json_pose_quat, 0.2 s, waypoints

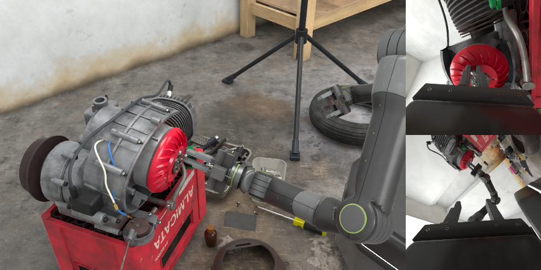R 456 -37 315, -21 95 23, -67 3 -74, 58. L 436 550 404, 86 48 19, -6 46 -88, 13. Camera -332 1044 1117, 67 -47 -58, -60 -80 -4
{"right": {"position": [0.456, -0.037, 0.315], "rotation": [0.701, -0.602, 0.150, 0.352], "gripper": 0.058}, "left": {"position": [0.436, 0.550, 0.404], "rotation": [0.736, -0.463, 0.436, -0.233], "gripper": 0.013}}

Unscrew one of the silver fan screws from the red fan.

{"right": {"position": [0.457, -0.036, 0.315], "rotation": [0.703, -0.599, 0.149, 0.353]}, "left": {"position": [0.435, 0.549, 0.410], "rotation": [0.584, -0.597, 0.210, -0.507], "gripper": 0.008}}
